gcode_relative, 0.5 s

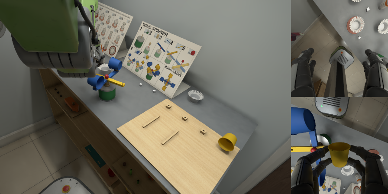R 445 175 157, 0 0 -100, -20 98 0, 48, tips 18 -32 146, 18 32 147, -18 28 146, -18 -28 146. L 374 395 233, 0 0 -100, 64 -77 0, 126, tips 18 74 147, 18 -74 147, -18 -74 147, -18 74 147. Base. Camera -10 -399 568, 67 38 -63, 57 -81 12

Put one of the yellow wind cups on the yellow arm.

T1 G91 G1 X-0.3 Y0.0 Z-9.9 A0.0 B0.0 C0.0 S46.1
